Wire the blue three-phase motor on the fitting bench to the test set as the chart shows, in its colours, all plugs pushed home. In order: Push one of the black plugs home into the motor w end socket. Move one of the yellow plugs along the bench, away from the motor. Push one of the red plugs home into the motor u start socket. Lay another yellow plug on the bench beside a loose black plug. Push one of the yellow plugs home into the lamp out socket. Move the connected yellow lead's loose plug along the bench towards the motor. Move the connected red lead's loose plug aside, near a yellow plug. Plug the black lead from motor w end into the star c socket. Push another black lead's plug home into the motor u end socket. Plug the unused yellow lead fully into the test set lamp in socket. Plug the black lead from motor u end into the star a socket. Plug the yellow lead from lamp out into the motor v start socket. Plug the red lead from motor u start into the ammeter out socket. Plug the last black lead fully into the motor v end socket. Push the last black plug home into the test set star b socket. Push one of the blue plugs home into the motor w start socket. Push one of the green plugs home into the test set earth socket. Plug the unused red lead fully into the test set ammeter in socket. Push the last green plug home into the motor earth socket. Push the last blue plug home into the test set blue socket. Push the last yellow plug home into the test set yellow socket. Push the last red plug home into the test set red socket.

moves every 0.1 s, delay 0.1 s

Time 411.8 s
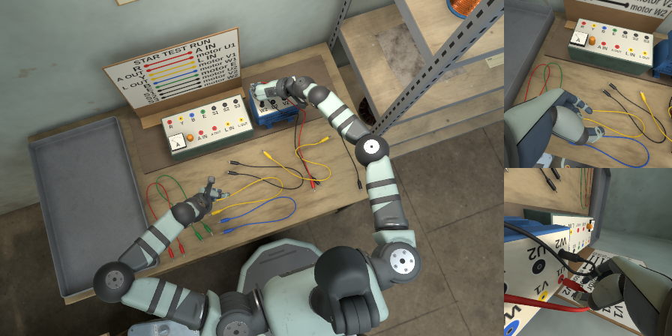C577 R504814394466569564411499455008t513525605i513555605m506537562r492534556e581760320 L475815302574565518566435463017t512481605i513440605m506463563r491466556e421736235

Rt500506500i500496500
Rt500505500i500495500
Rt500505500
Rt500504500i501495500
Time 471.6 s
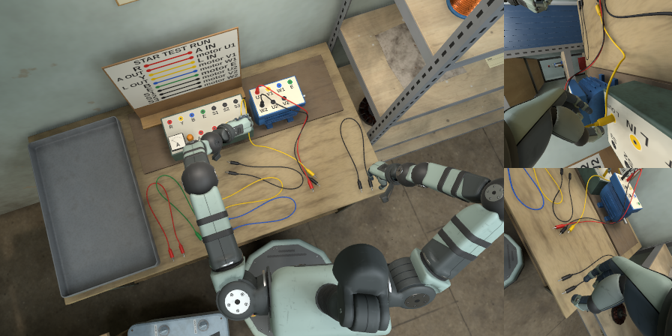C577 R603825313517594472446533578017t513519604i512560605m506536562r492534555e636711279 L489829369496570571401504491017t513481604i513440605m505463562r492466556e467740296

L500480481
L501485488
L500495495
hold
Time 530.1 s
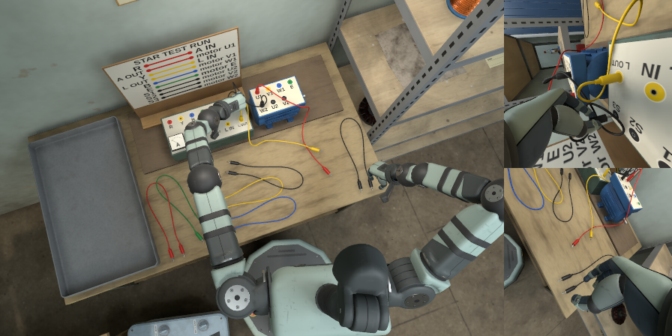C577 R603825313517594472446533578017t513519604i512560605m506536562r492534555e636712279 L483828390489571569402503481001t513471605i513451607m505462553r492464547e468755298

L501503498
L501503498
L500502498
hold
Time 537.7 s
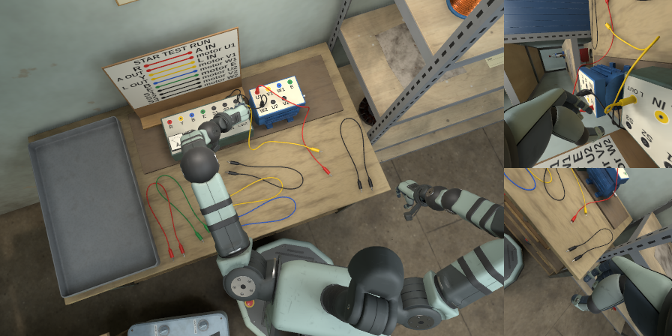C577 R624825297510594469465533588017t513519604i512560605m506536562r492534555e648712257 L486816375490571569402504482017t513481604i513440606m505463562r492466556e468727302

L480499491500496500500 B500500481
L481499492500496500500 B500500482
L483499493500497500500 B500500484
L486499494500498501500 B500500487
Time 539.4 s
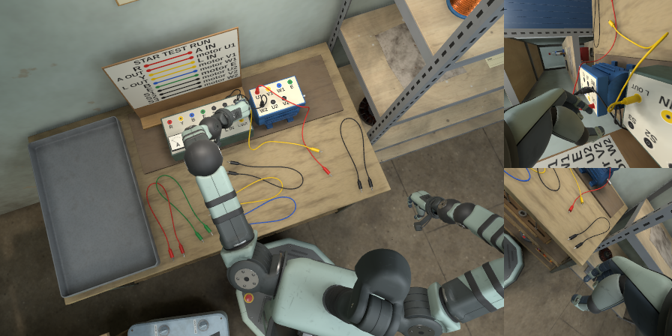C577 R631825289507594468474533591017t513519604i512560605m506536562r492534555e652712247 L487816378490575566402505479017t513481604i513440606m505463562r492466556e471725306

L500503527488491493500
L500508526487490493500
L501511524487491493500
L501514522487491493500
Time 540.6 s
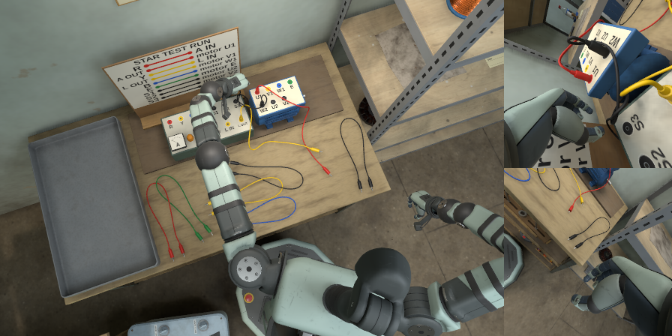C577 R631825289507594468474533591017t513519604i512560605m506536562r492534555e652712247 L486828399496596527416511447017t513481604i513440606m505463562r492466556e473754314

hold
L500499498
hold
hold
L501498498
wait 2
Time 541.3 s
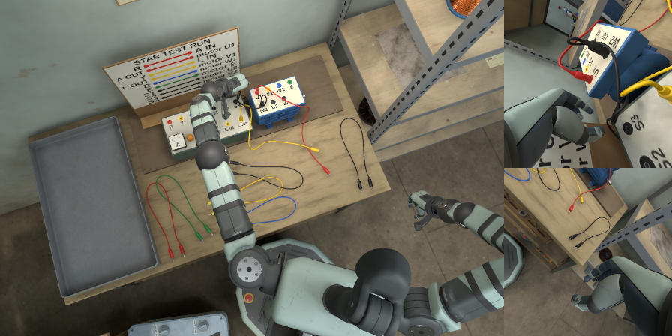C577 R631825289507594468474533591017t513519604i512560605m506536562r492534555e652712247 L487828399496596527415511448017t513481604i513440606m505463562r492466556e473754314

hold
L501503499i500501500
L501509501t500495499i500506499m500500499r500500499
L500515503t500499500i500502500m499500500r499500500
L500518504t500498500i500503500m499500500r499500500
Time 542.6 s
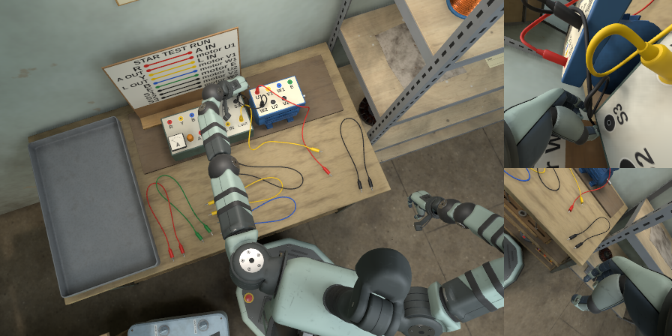C577 R631825289507594468474533591017t513519604i512560605m506536562r492534555e652712247 L486841403496596527415511448012t512478604i513443605m505464562r491466556e478778312

Lt501496500i500505500
hold
Li500505500
Lt501497500i500505500
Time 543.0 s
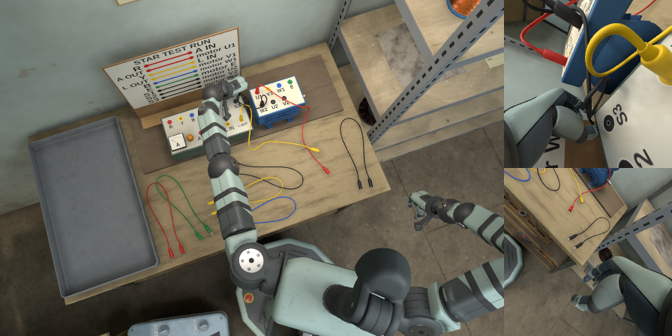C577 R631825289507594468474533591017t513519604i512560605m506536562r492534555e652712247 L486841403496596527416511447008t512475604i513446605m505464562r491466556e478778312

Li500505500
Lt501497500i501505500
Lt501497500i501506500
Lt501497501i501505500
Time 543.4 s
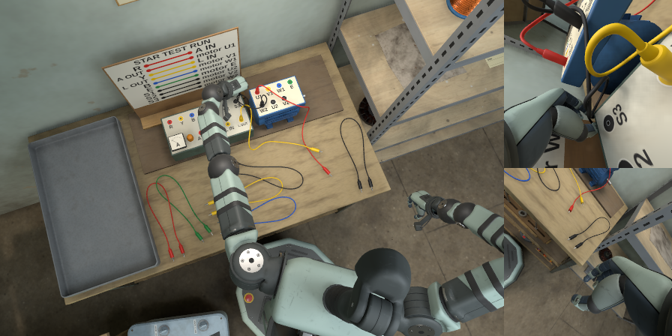C577 R631825289507594468474533591017t513519604i512560605m506536562r492534555e652712247 L486841403496596527416511447003t512473604i513452606m505464562r491466556e478778312

Lt500497500i500505499
Lt500496500
Lt500495500i500502499
Lt500495500i500503499
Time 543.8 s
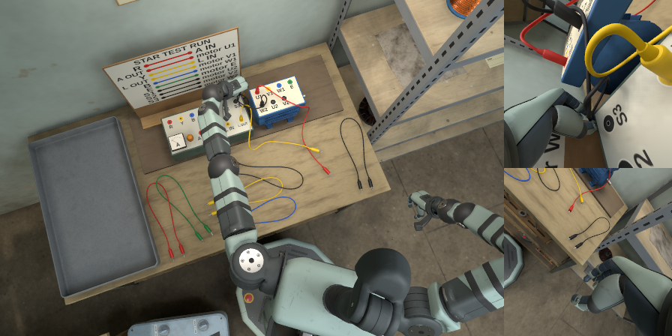C577 R631825289507594468474533591017t513519604i512560605m506536562r492534555e652712247 L486841403496596527416511447000t512470604i514458605m505464562r491466556e478778312

Lt500495500
Lt500494500
Lt500494499
Lt501493499
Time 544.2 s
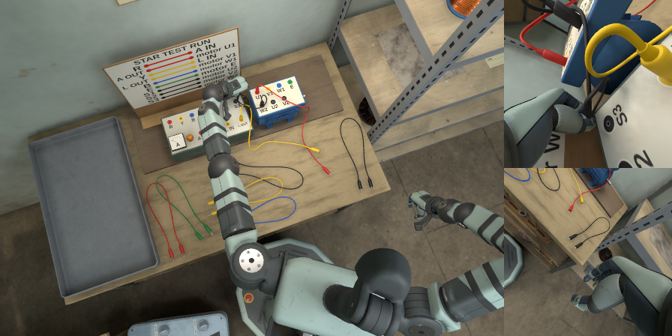C577 R631825289507594468474533591017t513519604i512560605m506536562r492534555e652712247 L486841403496596527416511447000t512466605i514458605m505464562r491466556e478778312

hold
hold
L501498496i501504499
hold
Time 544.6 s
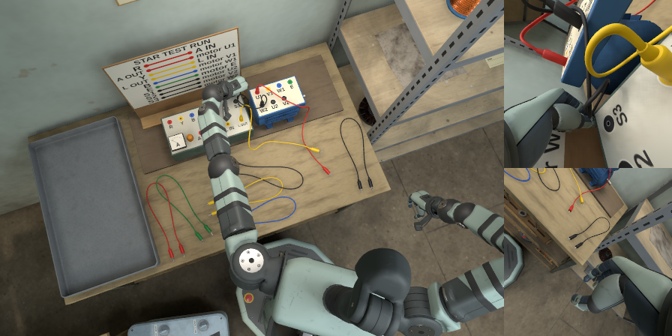C577 R631825289507594468474533591017t513519604i512560605m506536562r492534555e652712247 L486841403496596527416511447000t512465606i514457605m505463562r491466556e478778312

hold
Lt501490497i501506498
Lt502484495i502511496m500500497r500500498
Lt502479492i502516493
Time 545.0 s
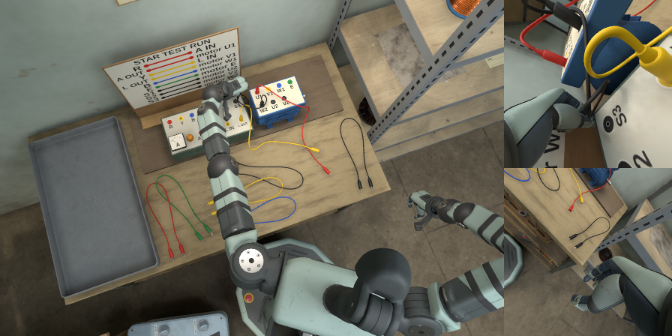C577 R631825289507594468474533591017t513519604i512560605m506536562r492534555e652712247 L486841403496596527416511447000t512464606i514457606m505463562r491466556e478778312

L501497497r500500497
L502494497t503481493m500500497
L501491496r500500498e493484503
L501487494r500500498e490473504
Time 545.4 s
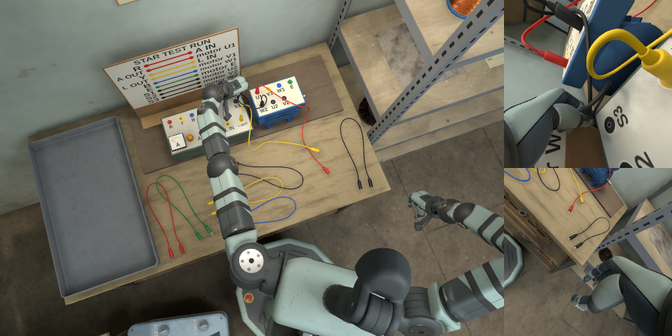C577 R631825289507594468474533591017t513519604i512560605m506536562r492534555e652712247 L487840403496596527416511447000t509461604i516458605m505463560r491466553e478777312

L501484493500501500500m500500497r500500498e491469504
L502485494r500500498e495474503
L501487495r500500498e498481502
L501489495r500499498e499488501
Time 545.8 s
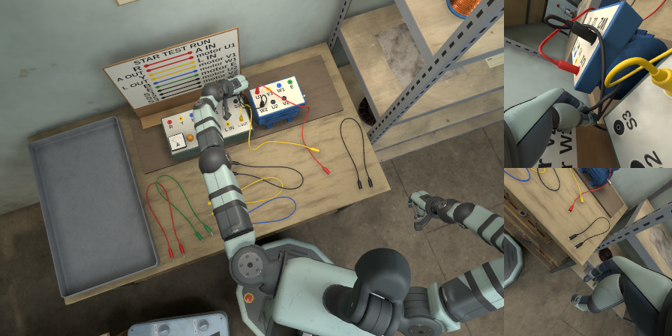C577 R631825289507594468474533591017t513519604i512560605m506536562r492534555e652712246 L487835402496596527416511448000t509461604i516458605m505461558r491466550e473765314

L500492496500500500500m500500497r500499498
hold
Lr500499499
Lr500499499
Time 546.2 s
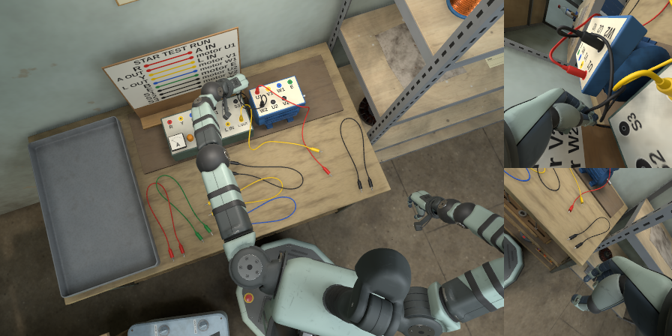C577 R631825289507594468474533591017t513519604i512560605m506536562r492534555e652712247 L487832401496596527416511448000t509461604i516458605m505461557r491465548e472760314

Lm501500498
Lr500499499
hold
hold
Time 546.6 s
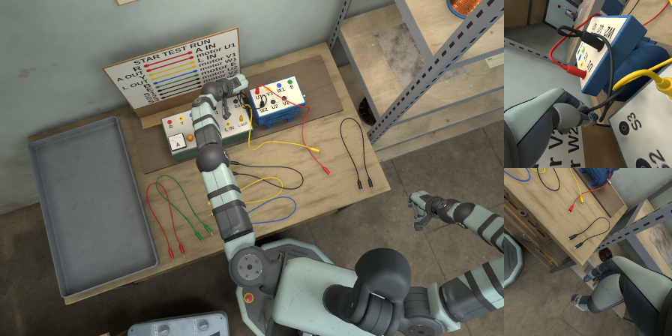C577 R631825289507594468474533591017t513519604i512560605m506536562r492534555e652712246 L487832401496596527416511448000t509461604i516458605m505461556r491464547e472760314

hold
hold
L501499498
L502499499
hold
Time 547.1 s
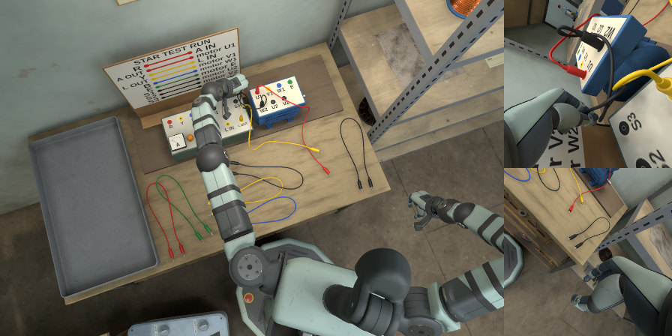C577 R631825289507594468474533591017t513519604i512560605m506536562r492534555e652712246 L487832401496596527416511448000t509461604i516458605m505460556r491463547e473760314

hold
hold
L501489496
L502479494
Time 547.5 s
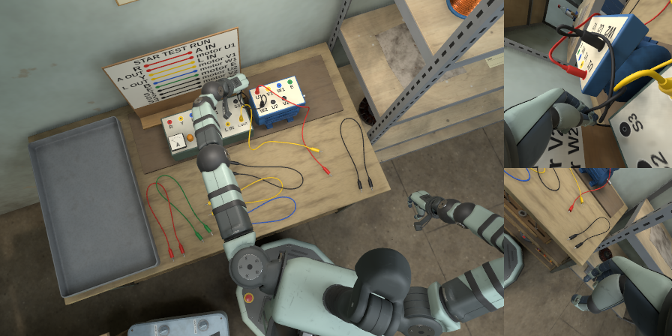C577 R631825289507594468474533591017t513519604i512560605m506536562r492534555e652712246 L487832401496596527416511448000t509461604i516458605m505460556r491463547e473761314

L503467491
L504461487
L505458484
L508460481500501501500
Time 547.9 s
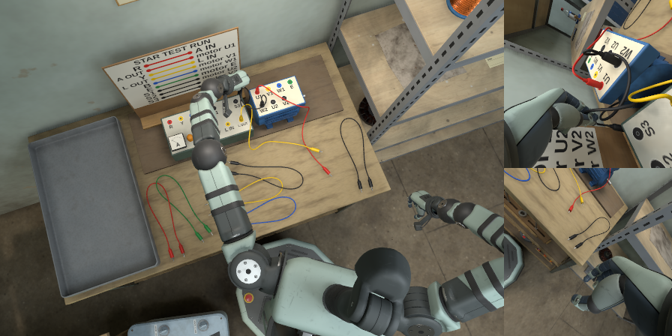C577 R631825289507594468474533591017t513519604i512560605m506536562r492534555e652712246 L488820398496596527416512448000t509460604i516458605m505460556r491463547e471744312

L511464477501503501500
L513469473501506500500
L514475471502511500500
L516480471504516500500
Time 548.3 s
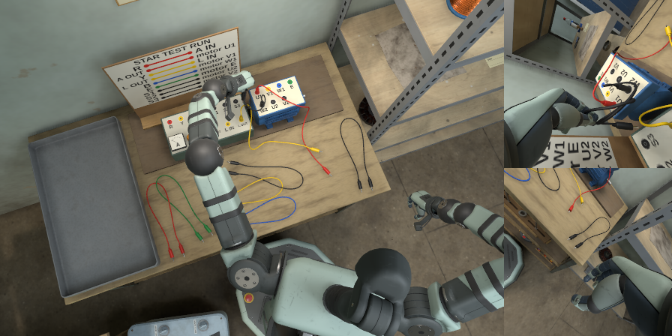C577 R631825289507594468474533591017t513519604i512560605m506536562r492534555e652712247 L493805389497596529413512452000t509460604i516458605m505460556r491463547e471725306

L518485470504518500500
L519489469504518500500
L520492469504518500500
L522494469504519500500
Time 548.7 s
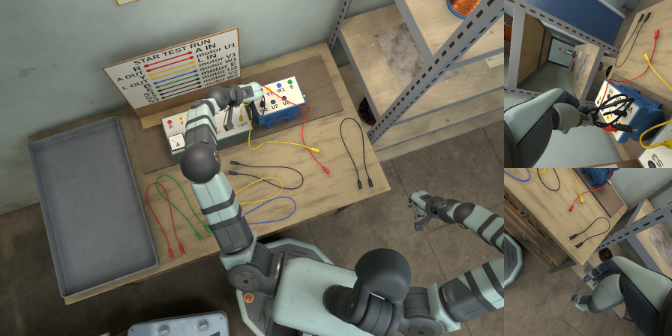C577 R631825289507594468474533591017t513519604i512560605m506536562r492534555e652712247 L500798376505594534404514476000t509460604i516458605m505460556r491463547e470716300

L523497469504519500500
L523499469504518500500
L523501470504518500500
L524503471504518499500
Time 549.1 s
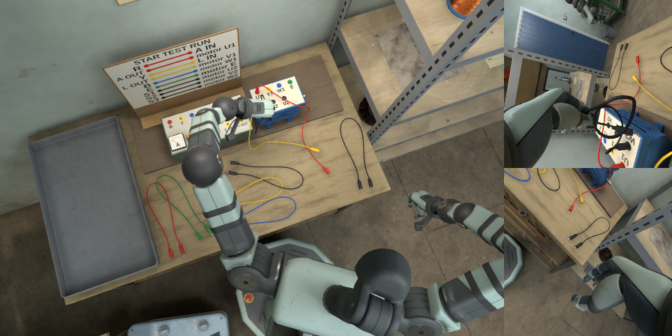C577 R631825289507594468474533591017t513519604i512560605m506536562r492534555e652712247 L511796363515591538401515505000t509460604i516458605m505460556r491463547e472712298

L524504471504519499500
L525505472504519500500
L525507473504518500500
L525508473504518500500
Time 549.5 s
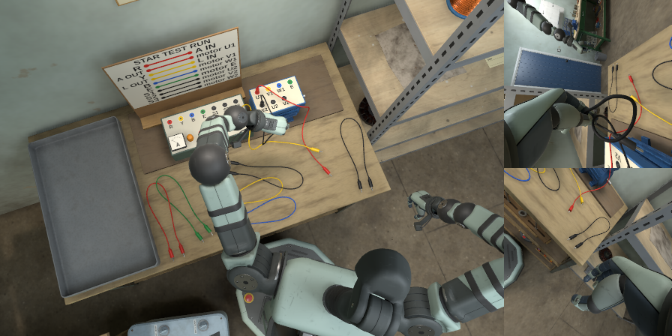C577 R631825289507594468474533591017t513519604i512560605m506536562r492534555e652712247 L522798351527589538407514533000t509460604i516458605m505460556r491463547e477710299

L525509473504518500500
L525511474504518500500
L525512475504519499500
L526513475504519499500
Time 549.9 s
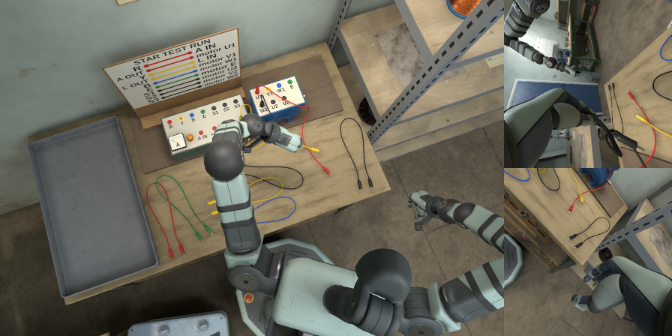C577 R631825289507594468474533591017t513519604i512560605m506536562r492534555e652712247 L534802340537586535419511558000t509460604i516458605m505460556r491463547e485710301

L526514477504518500500
L525515478504518500500
L525517478504518500500
L524519479504518499500
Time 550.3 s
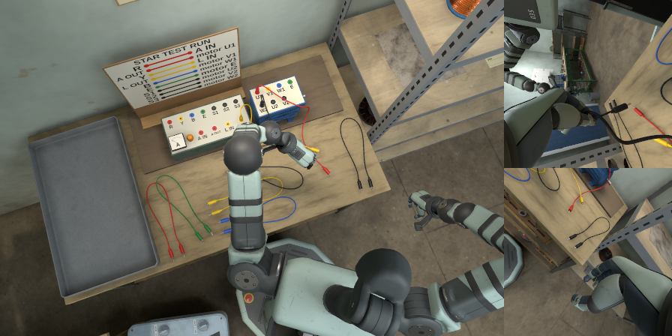C577 R631825289507594468474533591017t513519604i512560605m506536562r492534555e652712247 L545809329546584528439507579000t509460604i516458605m505460556r491463547e495714305

L521520482504517499500
L517519486504514500500
L512516490503511500500
L508511493502508500500
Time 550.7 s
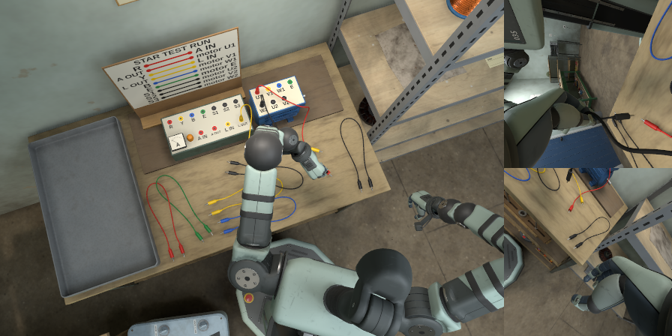C577 R632825289507594468474533591017t513519604i512560605m506536562r492534555e652712247 L555817322553582521461502592000t509460604i516458605m505460556r491463547e507720308

L503506496
L500502498501501500500
hold
hold
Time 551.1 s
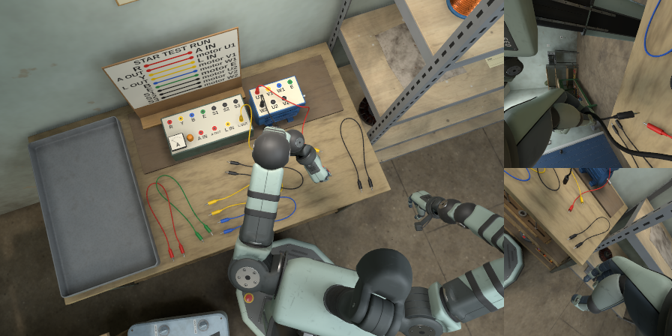C577 R632825289507594468474533591017t513519604i512560605m506536562r492534555e652712247 L558821320554582518468500595000t509460604i516458605m505460556r491463547e510723309

hold
L499499499
hold
L497500500
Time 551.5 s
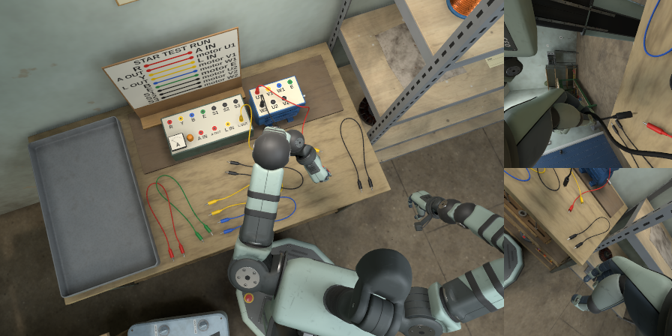C577 R632825289507594468474533591017t513519604i512560605m506536562r492534555e652712247 L558821320554582519468500595000t509460604i516458605m505460556r491463547e510722309

hold
hold
L499499499
hold
